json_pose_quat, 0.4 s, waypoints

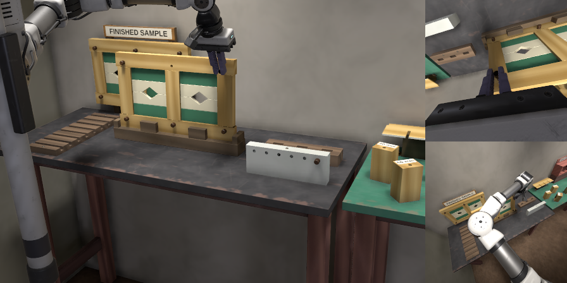R 793 -234 262, 33 0 -94, 1 100 0, 11. Base. Camera -527 -890 630, 82 43 -37, 45 -89 -4
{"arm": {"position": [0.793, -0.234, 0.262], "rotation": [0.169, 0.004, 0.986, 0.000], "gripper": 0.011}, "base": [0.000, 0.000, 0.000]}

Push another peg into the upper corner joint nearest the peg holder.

{"arm": {"position": [0.804, -0.232, 0.259], "rotation": [0.183, 0.000, 0.983, -0.002], "gripper": 0.000}}
